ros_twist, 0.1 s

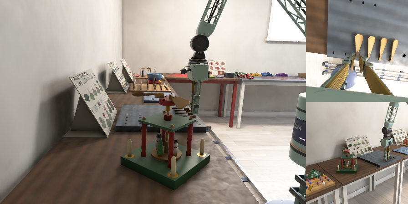R 649 -118 79, 0 -3 -100, 3 -100 3, 17. Camera 917 1035 381, -4 -97 -22, -100 3 3

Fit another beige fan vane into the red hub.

twist: {linear: {x: 0.003, y: 0.000, z: -0.055}, angular: {x: 0.00, y: 0.00, z: 0.00}}
gripper: {position: 0.017}
